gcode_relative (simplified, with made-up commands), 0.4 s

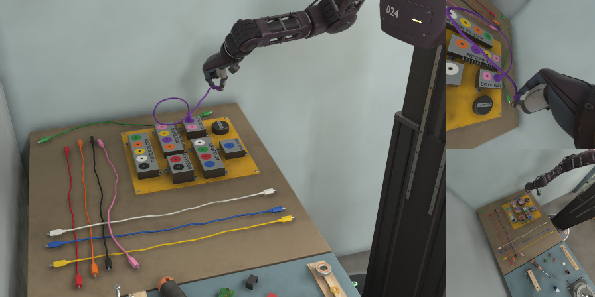R 264 -479 138, -21 -14 -97, 58 -81 -1, 2, tips 13 29 105, 13 49 106, 6 38 52, -9 36 47, -19 36 43. Base. Camera 953 707 829, -43 -72 -55, -86 52 -1

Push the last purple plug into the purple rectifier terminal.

G91 G1 X33.6 Y0.2 Z10.1 A6.3 B-9.5 C-10.8 S0.0
